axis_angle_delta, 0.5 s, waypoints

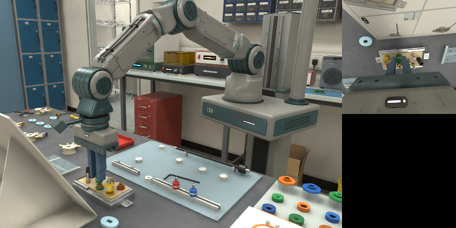R 714 122 59, 1 0 -100, 29 -96 0, 17. Camera 922 724 385, -56 -79 -27, -82 57 2

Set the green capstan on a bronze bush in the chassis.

position: -0.1 0.0 -0.9; rotation: 0.40 0.88 -0.26 0.1; gripper: 0.0
